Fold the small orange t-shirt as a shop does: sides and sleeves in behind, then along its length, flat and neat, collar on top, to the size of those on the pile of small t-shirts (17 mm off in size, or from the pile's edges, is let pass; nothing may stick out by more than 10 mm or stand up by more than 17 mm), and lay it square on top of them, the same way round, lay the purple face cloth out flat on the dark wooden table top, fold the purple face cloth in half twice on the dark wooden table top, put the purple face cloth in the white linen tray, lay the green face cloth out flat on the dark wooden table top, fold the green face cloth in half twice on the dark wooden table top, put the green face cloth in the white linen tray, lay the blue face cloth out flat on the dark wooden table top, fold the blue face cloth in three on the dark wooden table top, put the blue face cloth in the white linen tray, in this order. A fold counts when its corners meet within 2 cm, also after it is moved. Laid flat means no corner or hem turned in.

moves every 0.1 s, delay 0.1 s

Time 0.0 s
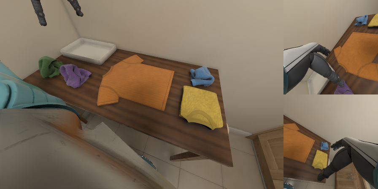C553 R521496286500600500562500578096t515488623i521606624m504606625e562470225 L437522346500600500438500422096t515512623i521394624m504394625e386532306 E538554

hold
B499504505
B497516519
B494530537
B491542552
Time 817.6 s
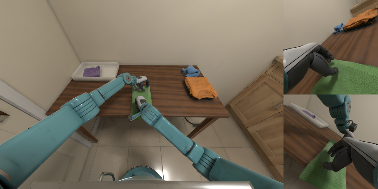C548 R494624335476594525493473596032t516523624i521570626m504570625e564607258 L508624379533594509442527423032t515476624i521430626m504430625e440571297 E500549

R510489496504501503500t500487500i500514500m500514500 L481486486502490495500t500513500i500487500m500487500
R514492495504501504500t500484500i500516500m500516500 L474488479502490494500t500516500i500484500m500484500
R517493495505501504500t500488500i500512500m500512500 L470488476502490494500t500514500i500487500m500487500
R519495493505501503500 L467489473502490494500
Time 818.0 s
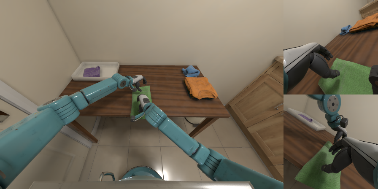C548 R498620334473591530496467594064t515508625i521587626m504587625e570608254 L500618373537591517455533417062t515491625i521414625m504414625e419575292 E500549

R519496493504501503500 L467491471502490494500
R519497493504501503500 L471493470503490495500
R517498493504501504500 L476495470503490495500
R515499493505501503500 L484497470503490495500
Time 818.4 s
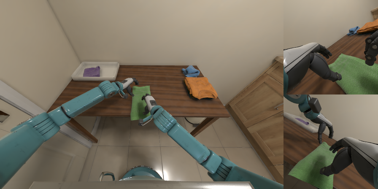C548 R506618331469588537499461592072t515503624i521590626m504591625e578608247 L487615362541588526471539413073t515497624i521410625m504409625e405585277 E500549

R513500493506501503500 L490499470504491496500
R511501493507500502500 L496501470506492497500
R509502492509500501500e513500482 L500503470508494498500
R508503492510500500500e510500480 L502504469510494499500
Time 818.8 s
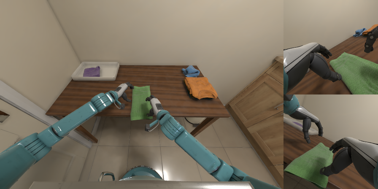C548 R511618328466583545501453588072t515503624i521590626m504591625e583608239 L483614350542583537484547413073t515497624i521410625m504409625e403596262 E500549

R507503491509500500500 L502506468510494499500
R507504492509500501500 L502508467510494499500
R506505491510500501500 L503510466510494499500e515520449
R506506491510500500500 L504511464510494499500e520517445
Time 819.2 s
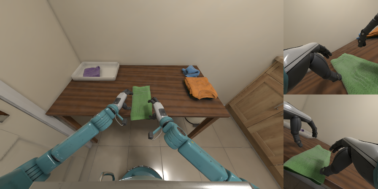C548 R514619325466576556501441581072t515503624i521591626m504591625e585608229 L483617337540576552492559420073t515497624i521410625m504409625e408605242 E500549

R505507491509499500500 L505511464509495499500e526514441
R503507492508499500500 L505511470508496499500e528510447
R502505494506500500500 L504509479506497499500
L502506489503498500500
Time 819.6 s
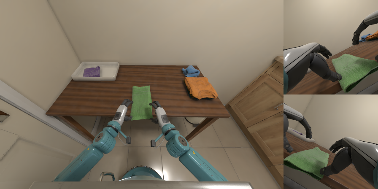C548 R515621322465568564500432573072t515503624i521591626m504591625e583609220 L485620323537568563499568427073t515497624i521410625m504409625e418609220 E500549

R500501500
hold
hold
hold
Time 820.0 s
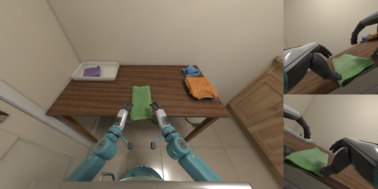C548 R516621321465567565501431572072t515503624i521591626m504591625e582609219 L485621322536567565500569428073t515497624i521410625m504409625e419609218 E500549

R500502498501500500500 L502502497501500500500
R499504497503500501500 L504505493503500500500
R499507496505500501500 L505508489505500500500
R499511494506500500500 L505511488505500500500e525498474
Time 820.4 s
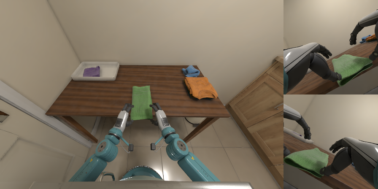C548 R515623321465564568501428569072t515503624i521591626m504591625e578609215 L486623319536564567500572431073t515497624i521410625m504409625e425609212 E500549

R500514495506500500500e479500481 L505515490504500501500e505498491
R498516496505500500500e488500491 L504516493505500501500e483499510
R497518499505499500500 L502517497506500500500e478500519
R497519500505499500500 L501518499506500499500e483501519
